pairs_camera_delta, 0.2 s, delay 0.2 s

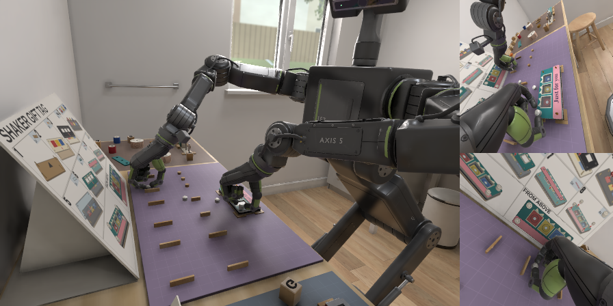R -235 101 755, -4 95 31, -92 9 -39, 2, tips 17 33 107, 18 57 109, 7 43 74, -10 40 66, -22 39 60. L 24 134 642, -5 95 30, 80 22 -56, 10, tips 18 -29 107, 19 -63 108, 6 -45 63, -10 -42 57, -22 -42 51. Base. Camera 345, 5 -95 -31

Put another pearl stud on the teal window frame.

R: position x=+0 y=-1 z=+0 grip=-2 thumb thumb_x=+1 thumb_y=+4 thumb_z=-2 index index_x=+0 index_y=-4 index_z=-2 middle middle_x=+0 middle_y=+0 middle_z=-5 ring ring_x=+0 ring_y=+0 ring_z=-5 little little_x=+1 little_y=+0 little_z=-5 | L: position x=+0 y=-2 z=+0 grip=-1 thumb thumb_x=+0 thumb_y=-1 thumb_z=-1 index index_x=-1 index_y=-1 index_z=+0 middle middle_x=+0 middle_y=+1 middle_z=+11 ring ring_x=+0 ring_y=+1 ring_z=+7 little little_x=+1 little_y=+3 little_z=+7 | base forward=+0 left=+0 turn_left=+0.0
